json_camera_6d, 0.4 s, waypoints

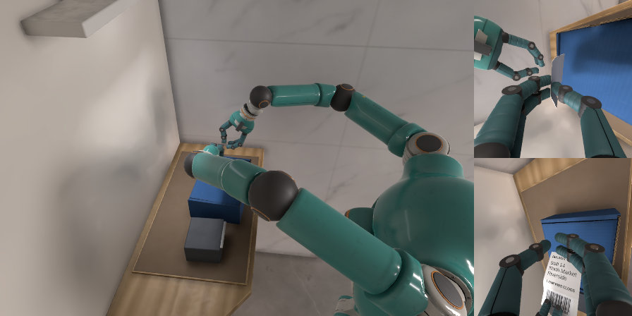R -35 -60 1156, -48 58 66, 83 55 11, 6, tips 0 -12 145, 12 11 147, -12 12 147. L -66 -3 1050, 16 -9 98, -18 98 12, 0, tips 0 5 145, 12 -8 146, -12 -7 146. Base. Camera 901, 0 -76 -65
{"right": {"position": [-0.035, -0.060, 1.156], "rotation": [0.303, -0.598, 0.742, 0.826, 0.553, 0.108], "gripper": 0.006, "thumb": [0.000, -0.012, 0.145], "index": [0.012, 0.011, 0.147], "middle": [-0.012, 0.012, 0.147]}, "left": {"position": [-0.066, -0.003, 1.050], "rotation": [0.969, 0.199, -0.144, -0.183, 0.976, 0.119], "gripper": 0.000, "thumb": [0.000, 0.005, 0.145], "index": [0.012, -0.008, 0.146], "middle": [-0.012, -0.007, 0.146]}, "base": [0.000, 0.000, 0.000]}

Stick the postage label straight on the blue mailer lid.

{"right": {"position": [-0.045, -0.046, 1.152], "rotation": [0.186, -0.639, 0.746, 0.837, 0.501, 0.221], "gripper": 0.006, "thumb": [0.000, -0.012, 0.145], "index": [0.012, 0.010, 0.146], "middle": [-0.012, 0.011, 0.147]}, "left": {"position": [-0.066, -0.003, 1.049], "rotation": [0.969, 0.199, -0.143, -0.183, 0.976, 0.119], "gripper": 0.000, "thumb": [0.000, 0.001, 0.143], "index": [0.012, -0.003, 0.143], "middle": [-0.012, 0.001, 0.142]}, "base": [0.000, 0.000, 0.000]}
